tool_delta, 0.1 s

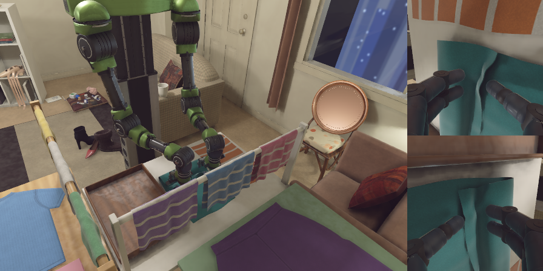R -95 957 889, -35 81 47, -49 -58 65, 27, tips 0 -22 145, 12 21 146, -12 21 147. L 44 958 995, -35 81 46, 49 58 -65, 27, tips 0 22 145, 12 -21 147, -12 -21 147. Base. Camera 1004, 3 59 80, 100 -5 0

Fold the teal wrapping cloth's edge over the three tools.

R504506486513500500503t500498500i500502500m500502500 L503493487488500500504t500502500i500497500m500498500 B500500500
